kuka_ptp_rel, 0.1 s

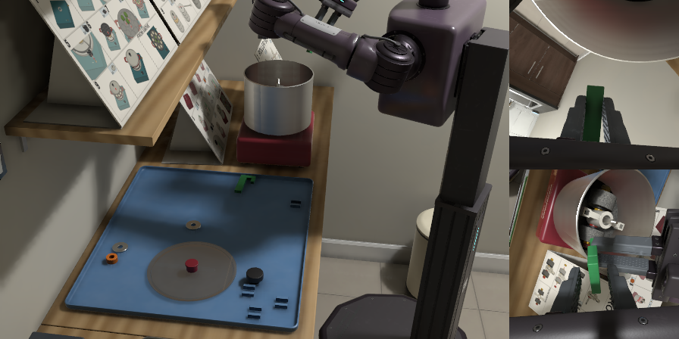R joints 146 61 -114 133 -63 21 -152, 424 -135 385, 36 35 -86, 53 69 50, 30. L joints 107 12 -94 75 -71 54 51, 439 -102 348, -46 -49 -74, 85 -49 -21, 19. Torso joints 824. Base. Camera -370 1515 1008, 45 -72 -52, -85 -53 1

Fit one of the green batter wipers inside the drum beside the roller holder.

R: GRIP(0.0)
L: GRIP(0.0)
